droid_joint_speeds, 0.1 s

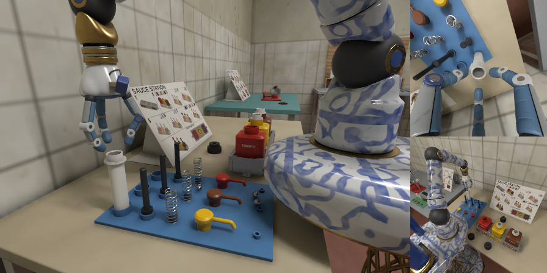R joints -40 35 -25 92 17 56 -23, 524 186 179, 0 0 -100, 85 53 0, 45, tips 0 -30 146, 27 15 146, -26 15 147. Torso joints 568. Base. Camera 186 525 314, 35 -89 -29, -93 -36 -2

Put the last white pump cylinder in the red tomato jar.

[0.01, 0.00, 0.01, 0.00, 0.00, 0.00, 0.00, 0.68, 0.000, 0.000, 0.000, 0.000, 0.000, 0.000, 0.000, 0.000, 0.000, 0.000, 0.000, 0.000, 0.00]
